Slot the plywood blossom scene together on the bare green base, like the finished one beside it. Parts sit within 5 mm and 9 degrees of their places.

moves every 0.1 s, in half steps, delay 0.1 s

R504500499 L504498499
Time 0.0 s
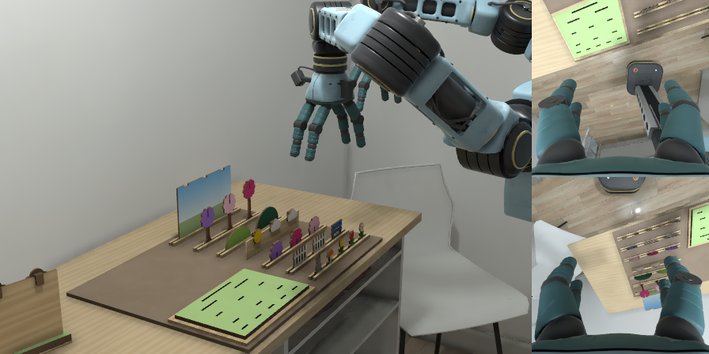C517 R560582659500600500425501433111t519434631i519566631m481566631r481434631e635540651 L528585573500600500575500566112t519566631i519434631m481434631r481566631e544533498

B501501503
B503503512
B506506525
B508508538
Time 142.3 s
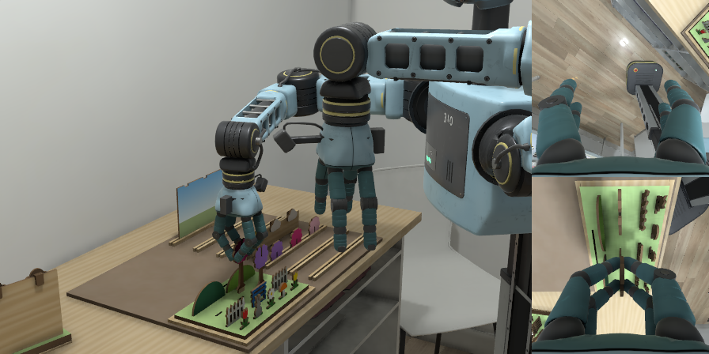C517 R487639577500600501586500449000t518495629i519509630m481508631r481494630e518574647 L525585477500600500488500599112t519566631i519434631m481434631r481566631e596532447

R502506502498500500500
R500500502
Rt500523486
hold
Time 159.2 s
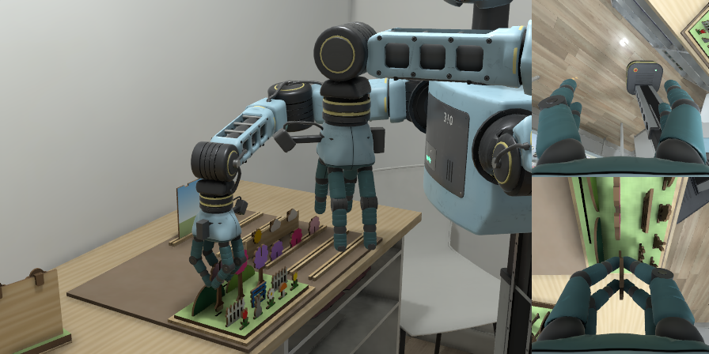C517 R478644561499600500586501449000t519495630i519508631m481507631r481494631e514578628 L525585477500600500488500599112t519566631i519434631m481434631r481566631e596532447

hold
hold
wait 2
R503498506
hold
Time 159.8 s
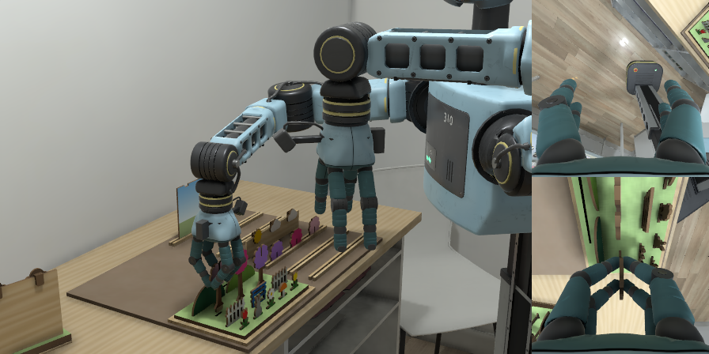C517 R477644561499600499586500449000t519494630i519508631m481507631r481494631e514578628 L525585477500600500488500599112t519566631i519434631m481434631r481566631e596532447

hold
hold
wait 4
R498504502498498498500
R498508502
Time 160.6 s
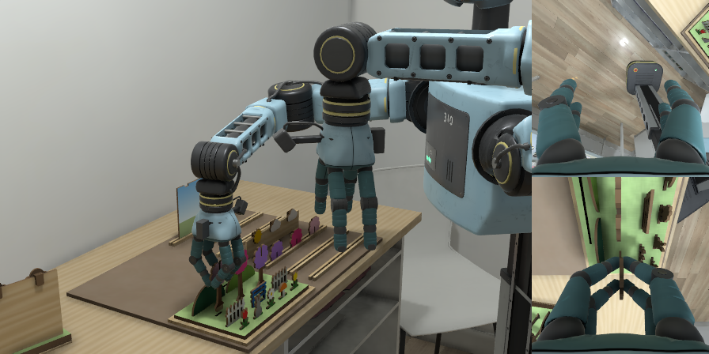C517 R477643561499600499586500449000t519494630i519508631m481507631r481494631e514578629 L525585477500600500488500599112t519566631i519434631m481434631r481566631e596532447

R498510502497496496500
R500508500
R500506502
R502506502500500500500
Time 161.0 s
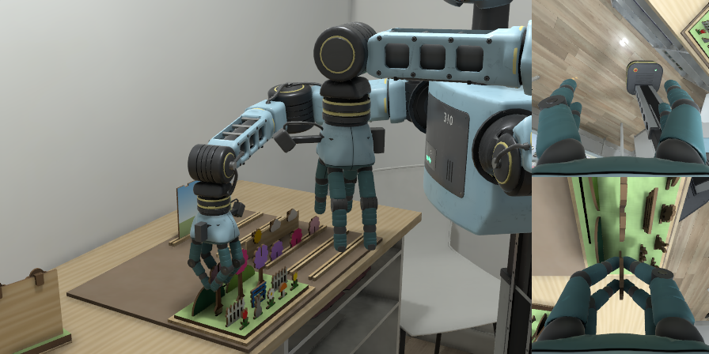C517 R477645561501600498587498450000t519494630i519508631m481507631r481494631e514579628 L525585477500600500488500599112t519566631i519434631m481434631r481566631e596532447

hold
R502502502
hold
hold
hold
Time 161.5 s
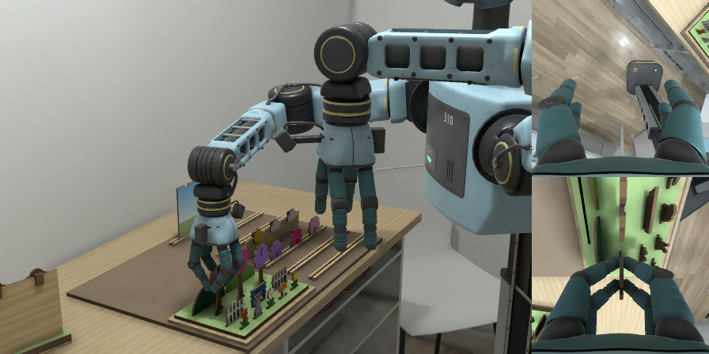C517 R477646561501600499587498450000t519494630i519508631m481507631r481494631e514579628 L525585477500600500488500599112t519566631i519434631m481434631r481566631e596532447

hold
R500504502
R500508502
R500510502
R502510502
R502510502
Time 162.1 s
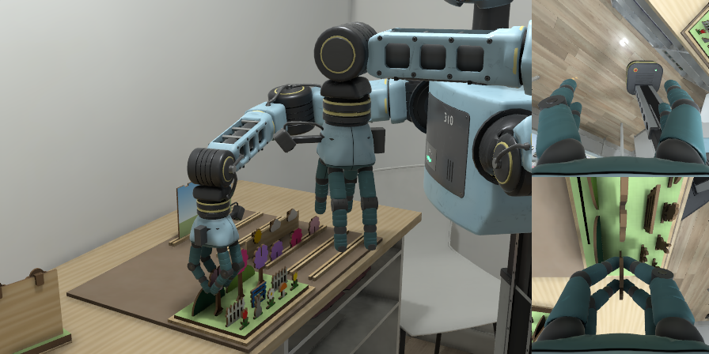C517 R477647561501600498587498450000t519494630i519508631m481507631r481494630e514580628 L525585477500600500488500599112t519566631i519434631m481434631r481566631e596532447

R502510502
hold
hold
hold
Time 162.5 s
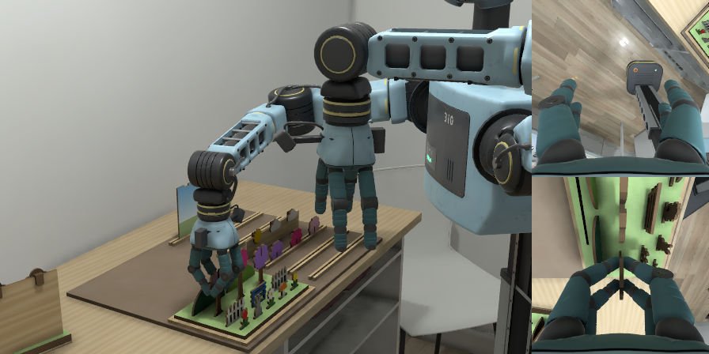C517 R477648561501600499587498450000t519494631i519508631m481507631r481494631e514580628 L525585477500600500488500599112t519566631i519434631m481434631r481566631e596532447

Rt500519490i500469479m500470480r500528481
R500500502t500507497i500488495m500489495r500511495
R500498502t500499500i500501500m500501500r500499500
Rt500497500i500503500m500503500r500497500
Rt500495500i500505500m500505500r500495500
R503496504t500485499i500514499m500514499r500485499
R503488504t500486500i500512500r500487500
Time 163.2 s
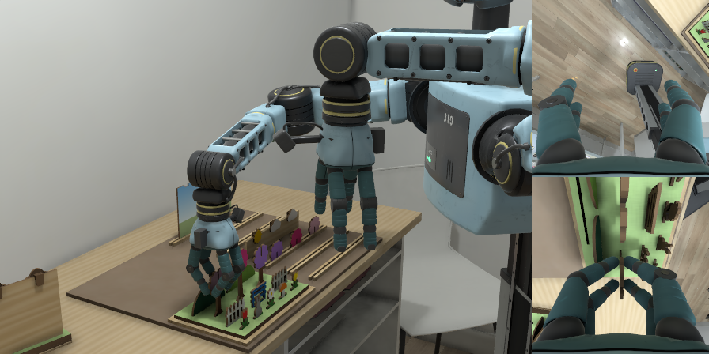C517 R477648561501600499587498450007t519489631i519512631m481512631r481489631e514580627 L525585477500600500488500599112t519566631i519434631m481434631r481566631e596532447

R503474504t500491500i500508500m500508500r500491500
R502452502
R503432506r500499500
R502422522
